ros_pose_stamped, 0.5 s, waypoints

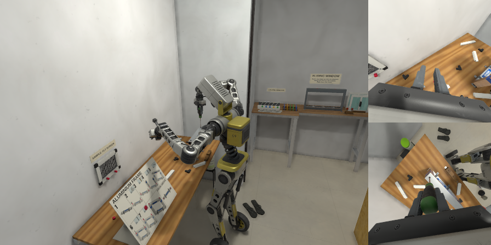R 390 -198 368, 0 0 -100, -97 26 0, 28. L 412 376 360, 72 -26 -64, -48 -86 -19, 22. Base. Camera -650 1351 1061, 57 -72 -39, -80 -60 -6
right_pose: {position: {x: 0.3905, y: -0.1978, z: 0.3682}, orientation: {x: -0.610, y: 0.793, z: -0.002, w: 0.000}}
right_gripper: {position: 0.0282}
left_pose: {position: {x: 0.4123, y: 0.3758, z: 0.3598}, orientation: {x: 0.866, y: -0.267, z: 0.422, w: 0.021}}
left_gripper: {position: 0.0216}
base: {forward: 0.0000, left: 0.0000, turn_left: 0.000}

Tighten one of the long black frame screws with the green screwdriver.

right_pose: {position: {x: 0.3903, y: -0.1976, z: 0.3736}, orientation: {x: -0.824, y: 0.566, z: -0.002, w: 0.001}}
right_gripper: {position: 0.0000}
left_pose: {position: {x: 0.4125, y: 0.3758, z: 0.3597}, orientation: {x: 0.866, y: -0.267, z: 0.422, w: 0.021}}
